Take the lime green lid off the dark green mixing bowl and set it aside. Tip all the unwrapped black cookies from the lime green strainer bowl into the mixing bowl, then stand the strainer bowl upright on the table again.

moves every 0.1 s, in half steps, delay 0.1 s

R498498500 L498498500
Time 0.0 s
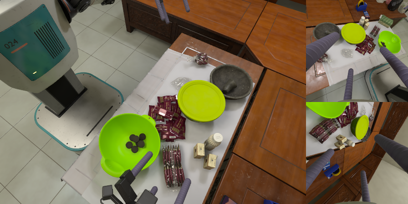C562 R507624259546560566446460574116e394543245 L521619411535562430435463434116e431638495

R501496504497500497500 L500500498502500501500
R507494511490498492500 L500502494503502505500
R516492525480498486500 L506506490507504513500
R529488540470496481500 L511512487514506521500
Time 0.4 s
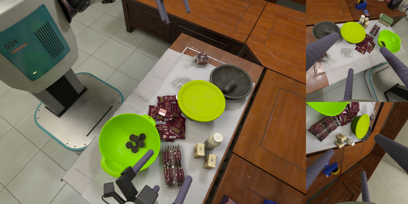C562 R509624262549562562443469576116e394540247 L522620410531566432436462434116e435634497

R537486551461494475500 L515516484517508527500
R541486556456492472500 L518518479520506530500
R540488560454488472500 L521522476520504532500
R540494560453484475500 L524526473518502531500
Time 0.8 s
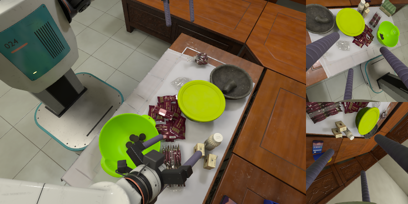C562 R517621272557568547436501577116e395533254 L526624406514579440441458431116e447622499

R538502561455480476500 L530532472514500532500
R536508561455476476500 L536540470510496531500
R532518562459472477500 L541544467505490528500
R530526565462468479500 L543548465500488525500
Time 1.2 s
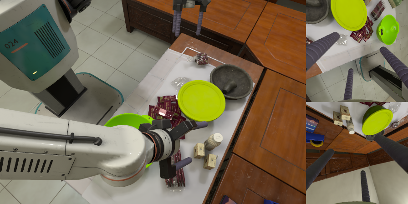C562 R527624287563571532427541555116e402528265 L534634399493585448455450426116e468604495

R526536564466464478500 L545552464493486522500
R524542562468462477500 L547554464486482518500
R519550561472460478500 L547554464481482515500
R517556562476456479500 L547554464478482512500
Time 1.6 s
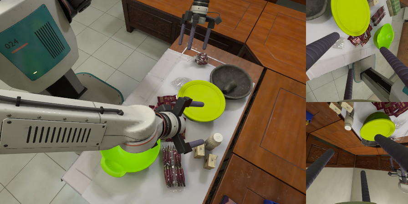C562 R533633301565569533424562519116e410535265 L545646391485579440472439426116e477596490

R516562556480454478500 L549554465476480510500
R513564552482454478500 L547552466475480508500
R509566551486456477500 L544550470475482506500
R509566551488456476500e531614459 L541544473475482506500
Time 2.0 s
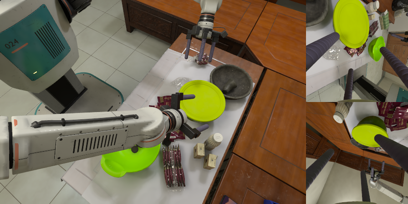C562 R536646312562565544433573487116e417549258 L554657384487568428486427434116e482593486

R506568550490456476500e530616470 L534536477479484505500
R505564546492458475500e525618477 L525526484484488502500
R503554538495464479500e519606485 L515514492490494500500
R500536525496476484500 L505502497
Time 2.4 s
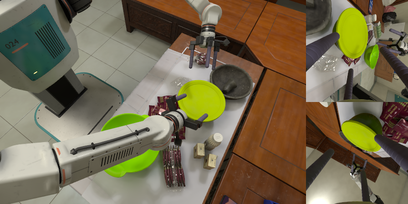C562 R538661323557558558455581463116e423572251 L561665380492557418495418443116e488591480

R498520515498486490500 L500496498498498499500
hold
hold
hold
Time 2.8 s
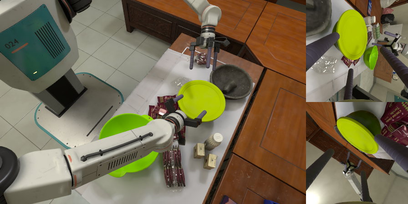C562 R538665326554556562463583457116e424583250 L561665379493556417495417444116e488591480

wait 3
L496494501
L494494501
R496496499
hold
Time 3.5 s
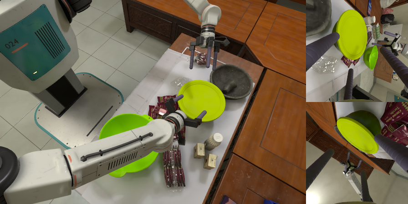C562 R538665326554556562463583458116e424583250 L561664380493556417495417444116e488591480

hold
R501512504 L497510497
R503528505 L498528490
R506546509 L497546486
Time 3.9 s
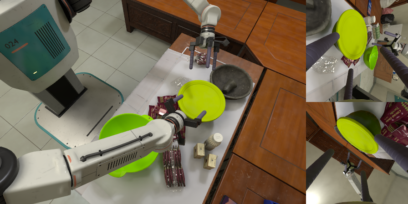C562 R538666326554556562463583457116e424583250 L561665379493556417495417445116e488591480

R509556510 L496556483
R507556513 L495554481
R510546516 L494546477e524512473
R515534521 L495532470
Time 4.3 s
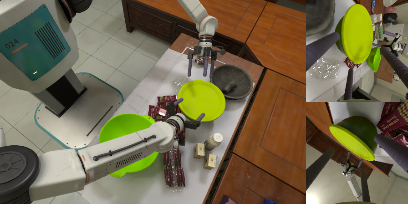C562 R540677328554556563463583457116e427593253 L560677376492556417495417444116e493591474

R518524524 L494522468
R515512519 L495512472
R510508514 L497508480
R508502508 L497502486
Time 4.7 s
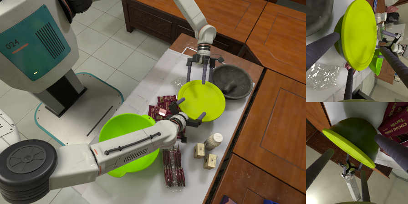C562 R544684333554556563463583457116e431599258 L560683369492556417495417444116e497593470

R506498507 L498498490
R504498509 L498496490
R504498509 L495498489
R503498514500500500500 L490498484502500500500
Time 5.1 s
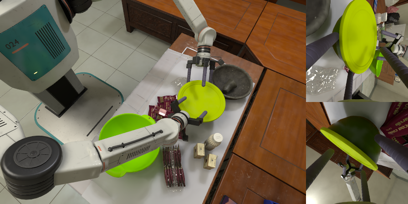C562 R546684335554556562463583458116e433600260 L560684367493556417495417444116e498593468

R503498522499498502500 L486498479504502499500
R505500530495496505500 L485498473506504500500
R509500535494496508500 L482500467509506502500
R510502541494496508500 L479500464511506503500
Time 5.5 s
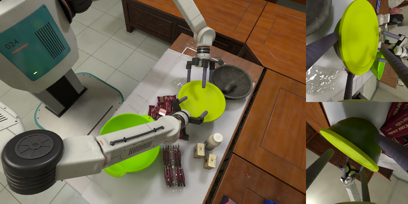C562 R547685335554560559460580455116e435595264 L560685366496560420495420440116e498592468

R511502543494496508500e521506536 L476500463511506503500e509520487
R509502545494496508500e529490559 L476500461511508503500e509522485
R510502547494496508500 L474502461512508505500
R510502547496496507500 L474500461510508506500
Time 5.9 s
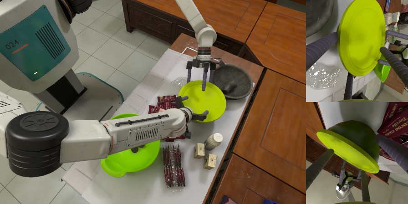C562 R548686335546573550452568445116e442583277 L560686365498573432494432427116e499589467

R507502546498496507500 L474500461508508506500
R508502548499496504500 L474500461506508507500
R508502548499496504500 L472500464504508507500
R507502546502496501500 L472500464502508508500
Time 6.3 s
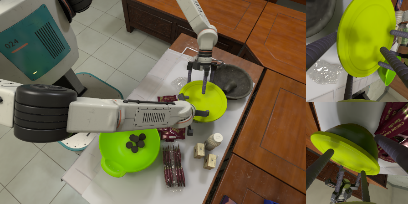C562 R548687335540582542446558439116e445578288 L560687365500581441494442419116e501584462

R507500546504494501500 L473498466500508506500
L473496466496510507500
L473496466
hold
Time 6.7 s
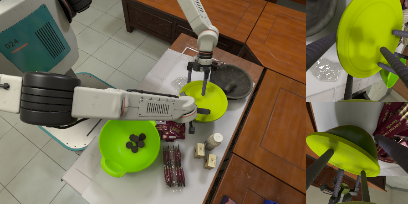C562 R548687336536585539443553437116e445578291 L560687364500584446494446416116e502582460

R507498546 L473496466
hold
hold
hold
